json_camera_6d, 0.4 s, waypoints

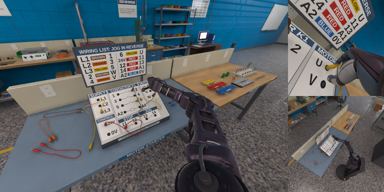R 42 -80 814, -1 38 93, -16 -91 37, 16, tips 13 20 105, 12 61 105, 5 36 62, -8 34 55, -18 33 50. Base. Head -43 35. Camera 609, 0 -82 -57
{"arm": {"position": [0.042, -0.080, 0.814], "rotation": [-0.987, 0.144, -0.071, -0.161, -0.915, 0.370], "gripper": 0.016, "thumb": [0.013, 0.020, 0.105], "index": [0.012, 0.061, 0.105], "middle": [0.005, 0.036, 0.062], "ring": [-0.008, 0.034, 0.055], "little": [-0.018, 0.033, 0.050]}, "base": [0.000, 0.000, 0.000], "head": [-0.755, 0.612]}

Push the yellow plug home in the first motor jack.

{"arm": {"position": [0.043, -0.087, 0.813], "rotation": [-0.986, 0.150, -0.070, -0.165, -0.908, 0.385], "gripper": 0.014, "thumb": [0.013, 0.020, 0.105], "index": [0.013, 0.055, 0.105], "middle": [0.006, 0.037, 0.063], "ring": [-0.008, 0.034, 0.055], "little": [-0.018, 0.033, 0.050]}, "base": [0.000, 0.000, 0.000], "head": [-0.752, 0.613]}
